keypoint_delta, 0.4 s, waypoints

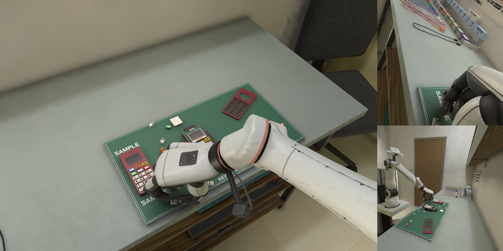R -5 669 316, -7 100 1, -99 -7 16, 4, tips 24 48 155, 26 85 156, 9 61 105, -14 57 94, -30 56 85. Base. Camera 688, 3 77 63, 100 -5 0

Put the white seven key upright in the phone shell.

R500508500496500501504501500i500500500m500500500r500500500l501500499 B500500500
